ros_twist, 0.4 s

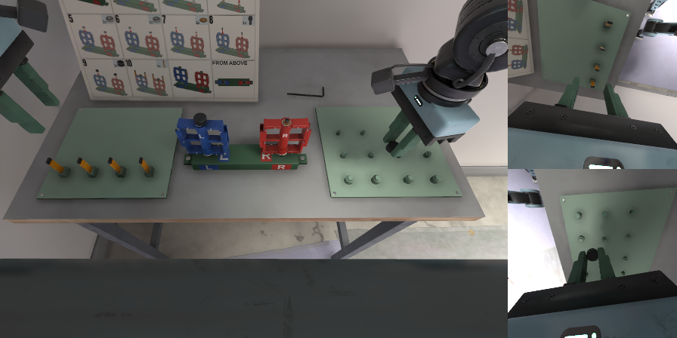R 445 -251 90, 0 1 -100, 98 17 0, 21. L 448 324 166, 0 1 -100, -100 0 0, 45. Base. Head 0 60. Camera 189 0 443, 50 0 -87, 0 -100 0

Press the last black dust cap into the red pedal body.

right_twist: {linear: {x: 0.041, y: 0.182, z: 0.099}, angular: {x: 0.01, y: 0.00, z: 0.56}}
right_gripper: {position: 0.000}
left_twist: {linear: {x: 0.000, y: 0.000, z: 0.000}, angular: {x: 0.00, y: 0.00, z: 0.00}}
left_gripper: {position: 0.045}
cmd_vel: {linear: {x: 0.000, y: 0.000}, angular: {z: 0.000}}
head: {pan: 0.00, tilt: 0.00}
